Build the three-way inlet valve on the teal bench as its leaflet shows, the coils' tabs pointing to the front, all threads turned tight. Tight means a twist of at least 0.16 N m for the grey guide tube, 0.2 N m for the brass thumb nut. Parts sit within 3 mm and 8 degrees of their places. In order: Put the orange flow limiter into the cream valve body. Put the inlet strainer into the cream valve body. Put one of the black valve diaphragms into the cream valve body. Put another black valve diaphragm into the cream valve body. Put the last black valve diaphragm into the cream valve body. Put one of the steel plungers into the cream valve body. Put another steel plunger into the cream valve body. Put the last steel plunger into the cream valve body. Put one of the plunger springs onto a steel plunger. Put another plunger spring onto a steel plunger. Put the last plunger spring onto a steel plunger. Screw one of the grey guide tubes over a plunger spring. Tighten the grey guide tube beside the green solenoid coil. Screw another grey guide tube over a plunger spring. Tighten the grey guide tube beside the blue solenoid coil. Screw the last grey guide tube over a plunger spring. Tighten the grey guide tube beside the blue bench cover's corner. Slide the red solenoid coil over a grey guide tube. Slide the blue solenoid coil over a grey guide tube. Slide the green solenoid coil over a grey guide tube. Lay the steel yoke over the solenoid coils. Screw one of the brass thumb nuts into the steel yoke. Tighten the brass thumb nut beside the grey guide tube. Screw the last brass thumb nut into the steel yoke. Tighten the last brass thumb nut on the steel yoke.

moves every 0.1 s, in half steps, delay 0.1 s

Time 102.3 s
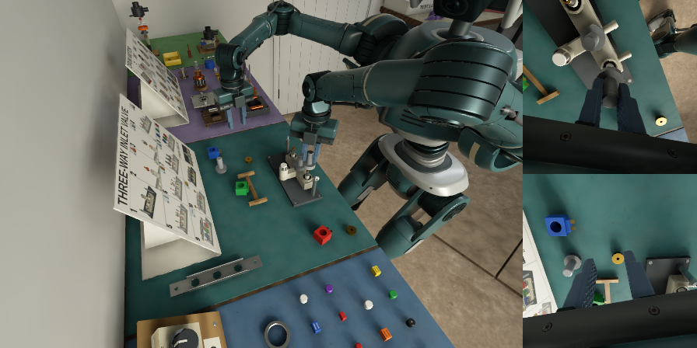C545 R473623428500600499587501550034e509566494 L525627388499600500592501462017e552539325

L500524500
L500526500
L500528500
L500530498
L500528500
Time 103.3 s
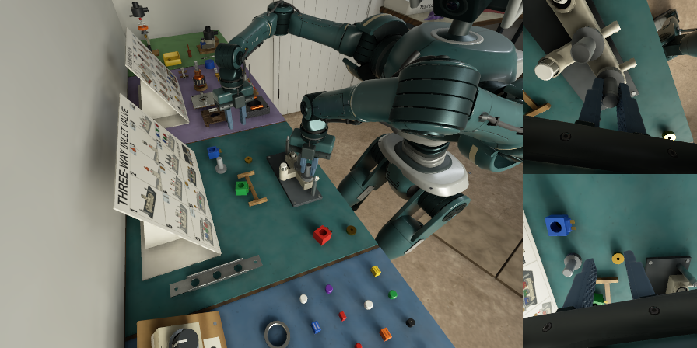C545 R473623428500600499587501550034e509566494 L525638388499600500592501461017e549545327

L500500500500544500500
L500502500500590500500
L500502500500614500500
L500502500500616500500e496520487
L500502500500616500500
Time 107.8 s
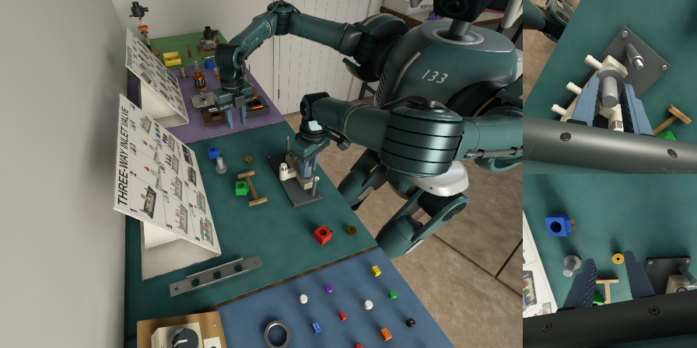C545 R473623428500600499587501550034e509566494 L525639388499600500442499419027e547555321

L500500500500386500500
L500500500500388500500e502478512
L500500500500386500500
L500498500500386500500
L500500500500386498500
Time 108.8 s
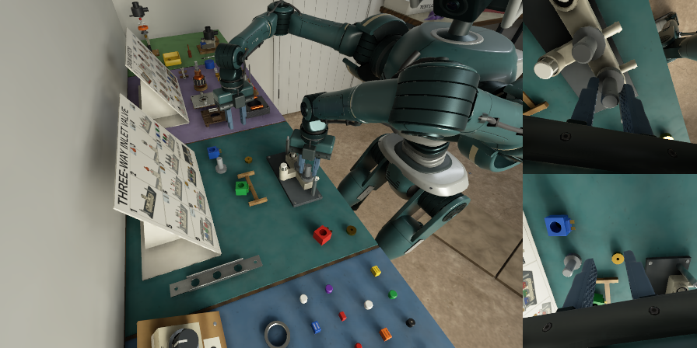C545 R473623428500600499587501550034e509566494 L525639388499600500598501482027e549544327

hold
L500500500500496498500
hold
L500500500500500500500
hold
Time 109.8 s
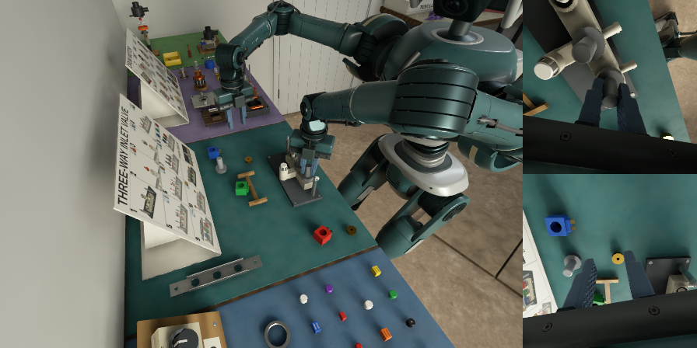C545 R473623428500600499587501550034e509566494 L525639388499600500585501447017e548547325

L500500500500614500500
L500500500500612502493e497516490
L500500500502614502500
L500500500500614500500
L500500500500612500500
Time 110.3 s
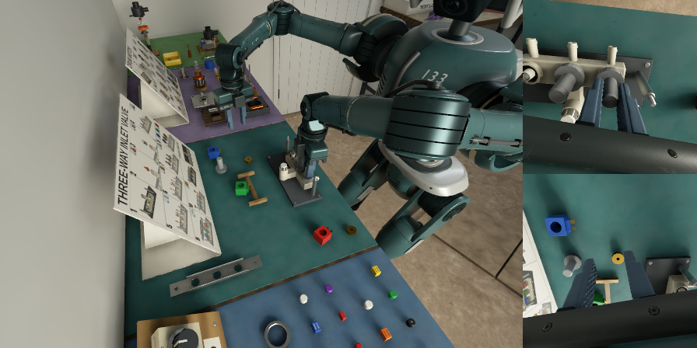C545 R473623428500600499587501550034e509566494 L525639388499600500499500400017e547553322

L500500500502614500500e499514490
L500500500502614500500
L500500500500612500500
L500500500502612500500
L500500500502614500500
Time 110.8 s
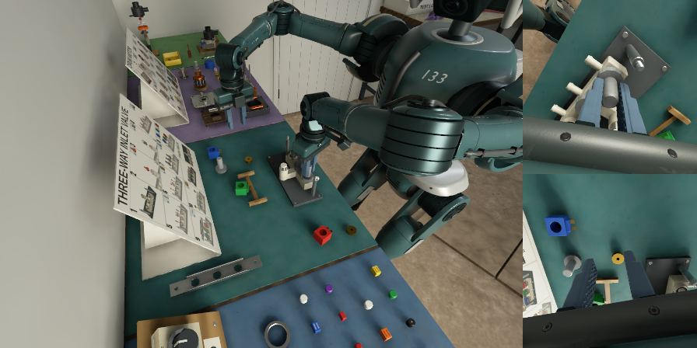C545 R473623428500600499587501550034e509566494 L525639388499600500415499447017e547557320

L500500498500614500500e499512496
L500500498500614500500
L500500498500612500500
L498500498500612500500
L498500498500614500500e501506494
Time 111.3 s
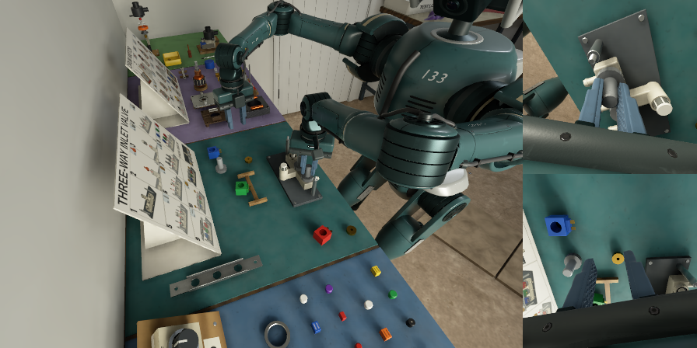C545 R473623428500600499587501550034e509566494 L525639388499600500410500544017e546561319

L498500498502614500500
L498500498502612500500
L498500498500614500500
L498500498500614500500e501504496
L498500498500612500500
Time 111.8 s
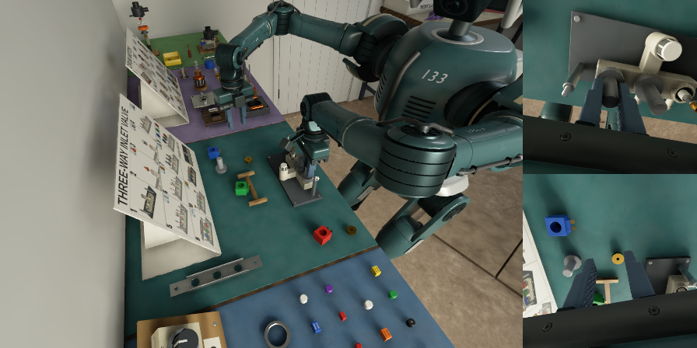C545 R473623428500600499587501550034e509566494 L525639388500600500490500600017e546563318

L498500498500614502500
L498500498500614500500
L498500498500612500500
L498500498500598500510e500502498
L498500500500522500500
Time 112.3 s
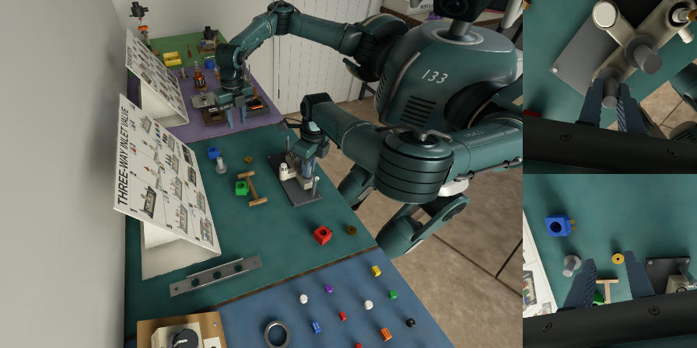C545 R473623428500600499587501550034e509566494 L525639388499600500577501564019e546566317

L500500500500442500500
L502500500500396500500
L502500500500388500500
L500500500500386500500
L500500500500386500500e502484502
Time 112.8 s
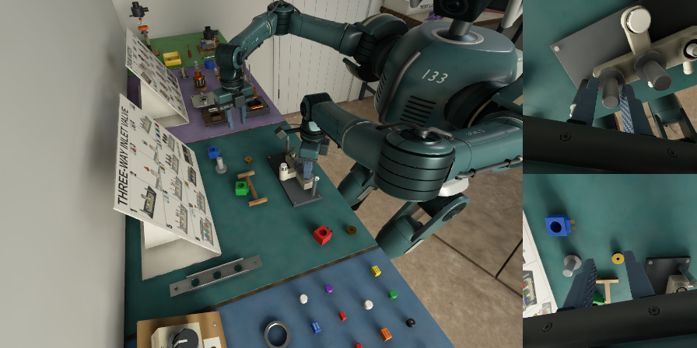C545 R473623428500600499587501550034e509566494 L525639388499600500511500599027e546564318

L500500500500386500500
R500500500 L500500500500388500500
L500500500500388500500
L500500500500388500500
L500500500500386500500
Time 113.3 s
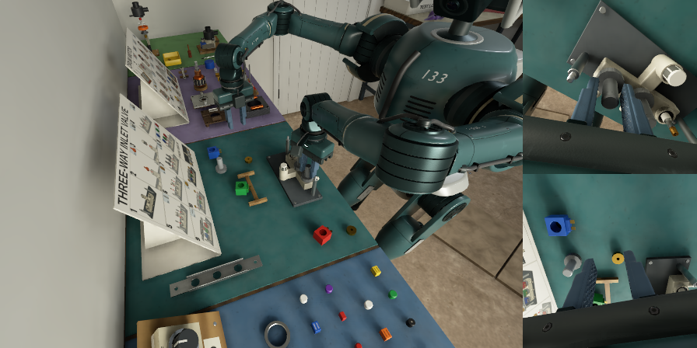C545 R473623428500600499587501550034e509566494 L525639388499600500421500562027e546561318

L500500500500384500500e501486504
L500500500500386500500
L500500502500388500500
L500500500500388500500
L500500500500386500500e501484508
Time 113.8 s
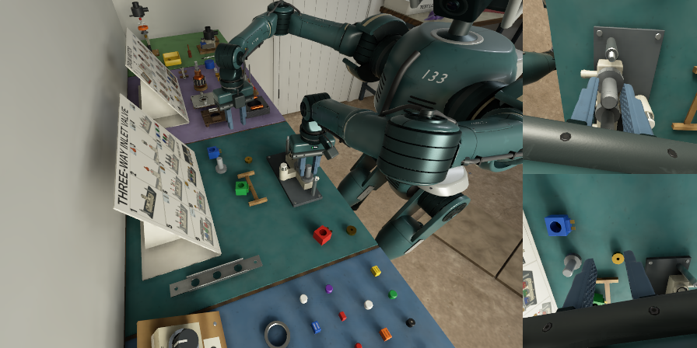C545 R473623428500600499587501550034e509566494 L525639388499600500406499465027e546559320

L500500500500386500500
L500500502500394500500
L500500500500432500500
hold
L500500500500496500500
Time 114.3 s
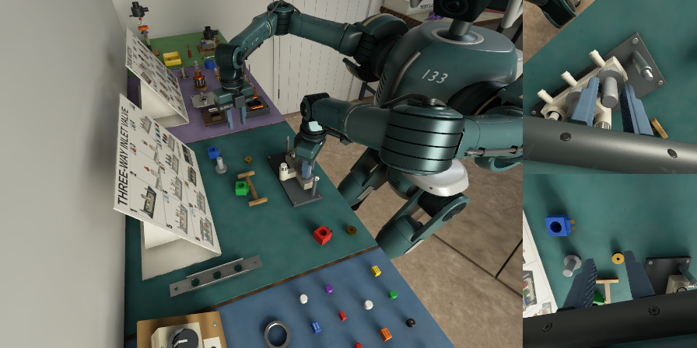C545 R473623428500600499587501550034e509566494 L525639388499600500452499412027e547556321

hold
L500500500500506500484
L500500500500532500500
L500500500500560500500
L500500498500576500500
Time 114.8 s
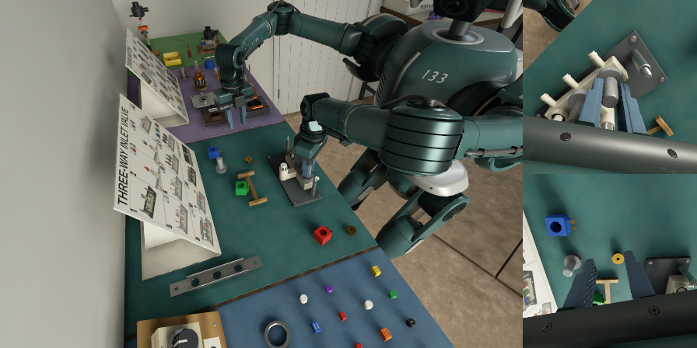C545 R473623428500600499587501550034e509566494 L525639388499600500434499425017e547557320

L500500498500580500500e501504494
L500500498500580500493
L500500498500578500500
L500500498500574500500
L500500498500568500500
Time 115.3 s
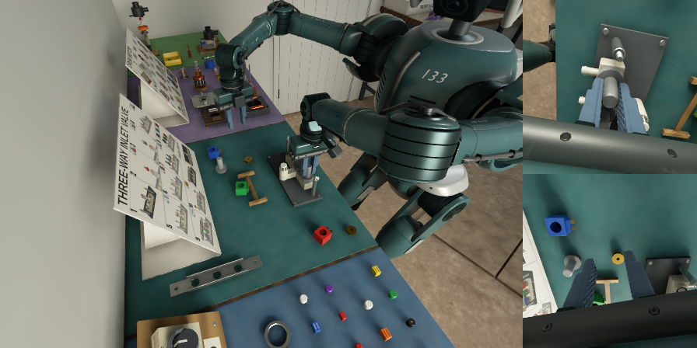C545 R473623428500600499587501550034e509566494 L525639388499600500401499485017e546559320

L500500498500550500500
L498500498500532500500
L498500498500522500500
L498500498500520500500
L498500498500522500500
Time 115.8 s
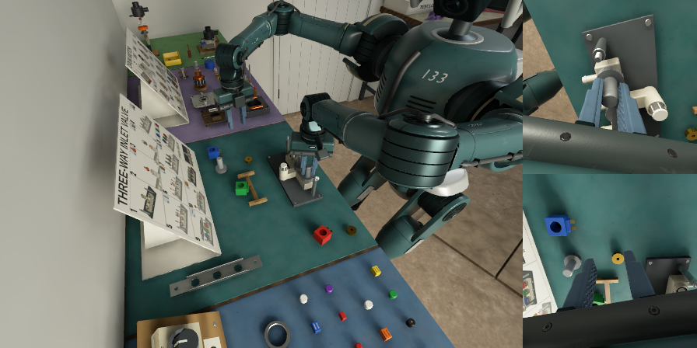C545 R473623428500600499587501550034e509566494 L525639388499600500401499516017e546560319

L498500498500526500500
L498500498500538500500
L498500498500554500500e500502498
L498500498500564500500
L498500498500566500500
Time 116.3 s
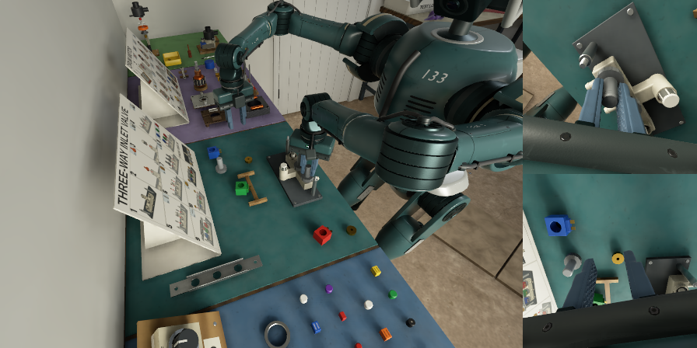C545 R473623428500600499587501550034e509565494 L525639388499600500416500554017e546561319

L498500498500566500500
L498500498500566500500
L498500500500566500500e500500498
L500498500500564500500
L500500500500500500500
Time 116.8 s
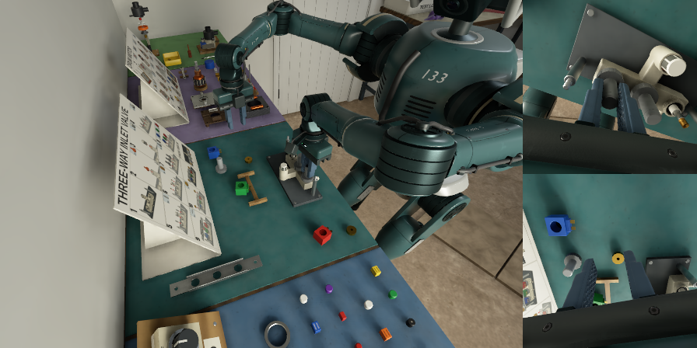C545 R473623428500600499587501550034e509565494 L525639388499600500461500592018e546563318

hold
hold
hold
hold
L500500500500498500528
hold
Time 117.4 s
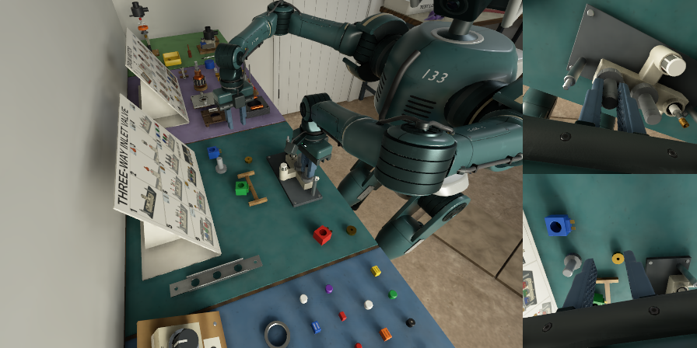C545 R473623428500600499587501550034e509565494 L525639388499600500449500586025e546563318

hold
hold
hold
hold
hold
L500500500500522500500
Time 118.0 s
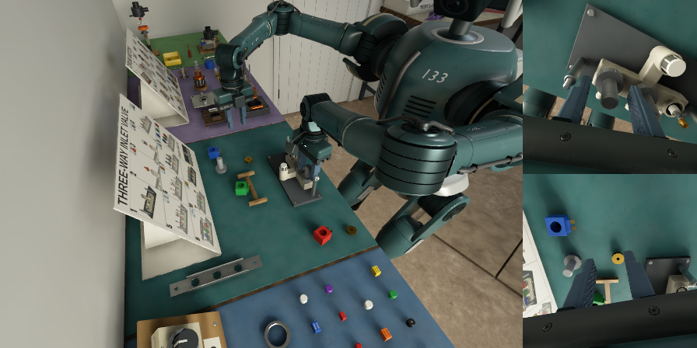C545 R473623428500600499587501550034e509565494 L525639388499600500449500586045e546563318

L500500500500556500500
L500500500500580500500
L500500500500588500500
L500500500500588500500
L500500500500588500500
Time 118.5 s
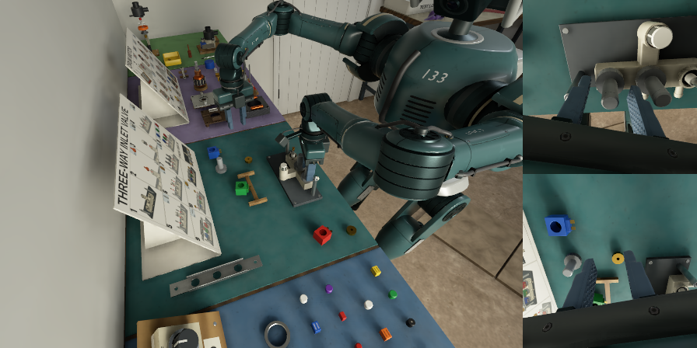C545 R473623428500600499587501550034e509565494 L525639388499600500512500599045e546565318

L500508500500566500500
L502520500500532500500e497506504
L502526500500508500500
L502522502
L500516500
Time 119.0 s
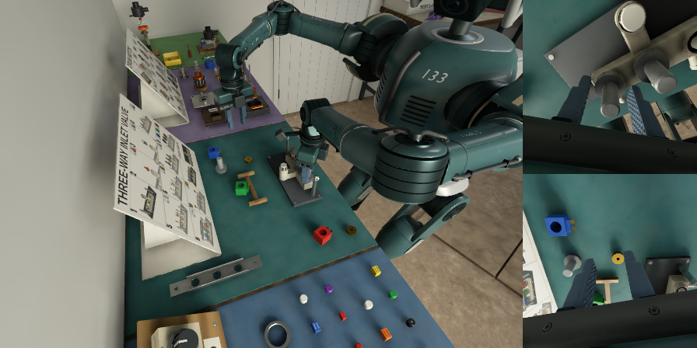C545 R473623428500600499587501550034e509565494 L525644388499600500541501591045e545567318

hold
L500502500
L500500500500500500481
hold
L500500500
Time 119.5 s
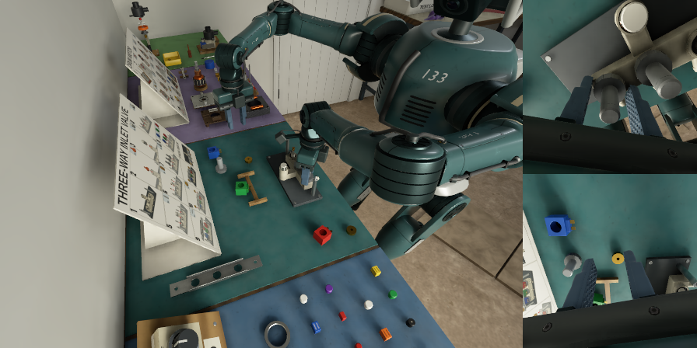C545 R473623428500600499587501550034e509565494 L525645388499600500541501591036e545568318

hold
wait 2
L500500500500520500500
L500500500500540500500
L500500500500550500500
L500500500500548500500
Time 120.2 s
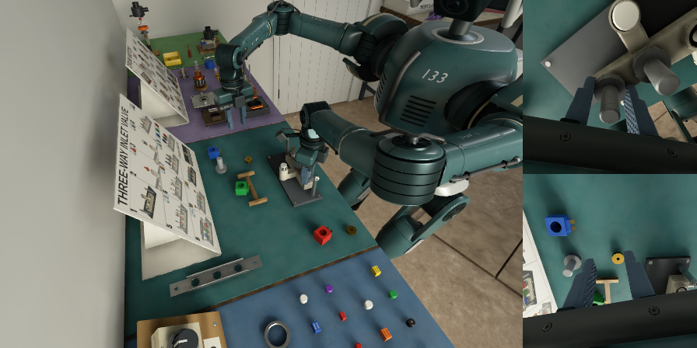C545 R473623428500600499587501550034e509565494 L525645388499600500556501583035e545568318

L500500500500532500500
L500500500500514500500
hold
hold
R499500482500482500500 L500500500500502500510
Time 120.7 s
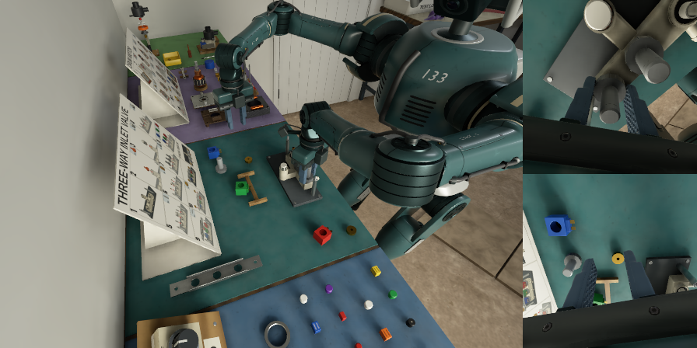C545 R473623428500600499587501550034e509565494 L525645388499600500570501572035e545568318

R496500459500462500500
R488506440500442500500
R481514433500426500500 L500494500
R468526437500420500500 L500470500
R457538446500418500500 L502440498500498500500
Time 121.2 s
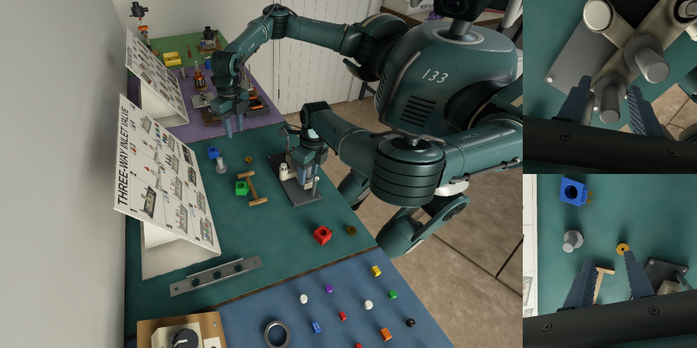C545 R470625415500600500556500583034e503567481 L525644388499600500570501571045e545567318

R453546461498428500500 L512420488500490500500
R453546473498438502500 L524418471500478500500
R462538485500454502500 L543454449500446500500e539458449
R475526490500470502500 L558500433500418500500
R486514496500486500500 L554532417500404500500
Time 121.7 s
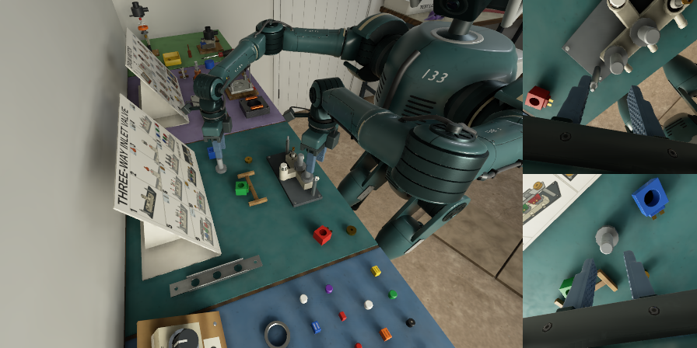C545 R459635407500600500505500600034e500573469 L532628380499600500549501587045e554557307

R494504497500494500500 L537544406500400498500
L506548396500404498500
L481546392500410500500e566524430
L468540397500420500500e557516449
L466532412500434500500e543516466
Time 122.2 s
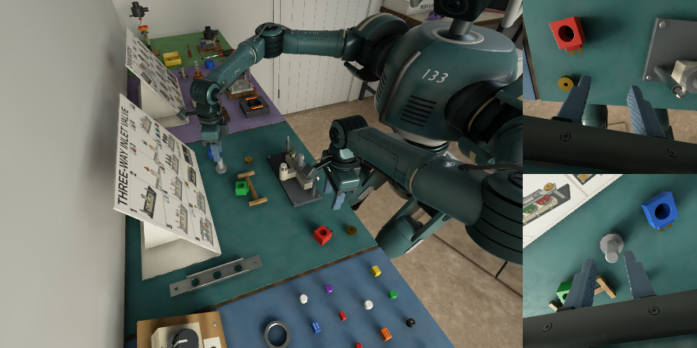C545 R458636407500600499500501600034e500574469 L535639354499600500467500594045e570562289

L473522436498452500500
L482516457498468500500
L491508481500484500500
hold
L500500500
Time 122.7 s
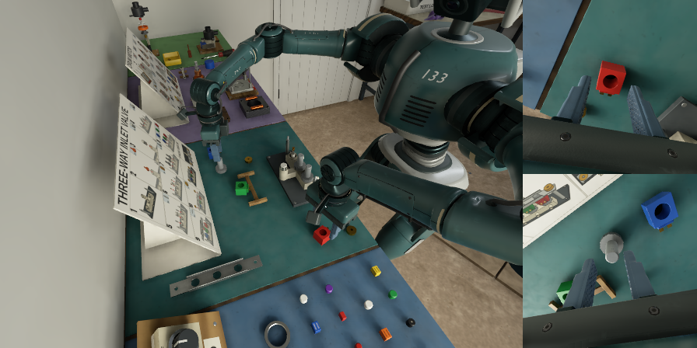C545 R458636407500600499500501600034e500574469 L530644342499600500438500578045e575565285

hold
R500504502500500500493
R501524504500502500500
R503544505
R501552504500502500500
R500546502e500512498
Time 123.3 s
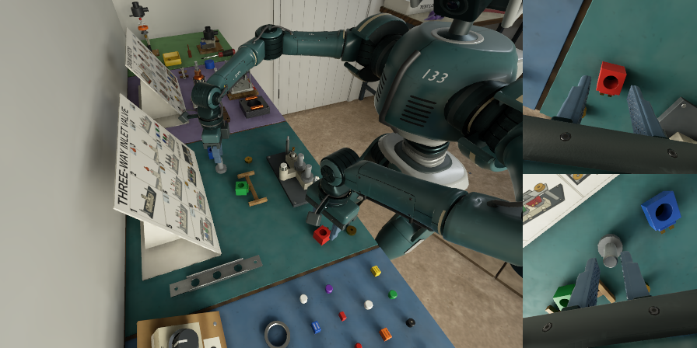C545 R458642407500600499501501600027e500577469 L530644342499600500438500579045e575565285

R500528500e502506500
L500500500
hold
R500498500500500500484
hold
